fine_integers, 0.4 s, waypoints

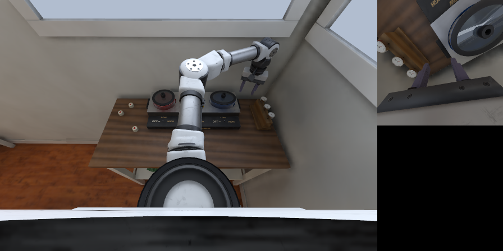R 789 -324 964, 0 -1 -100, 37 93 -1, 52. Base. Head 0 57. Camera 240 0 1454, 54 0 -84, 0 -100 0
78933,-32405,96356,-5999,-30837,158,5225,0,0,0,8,9964

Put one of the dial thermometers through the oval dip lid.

78847,-44493,95357,-4162,-31149,253,5825,-2,0,0,5,9961
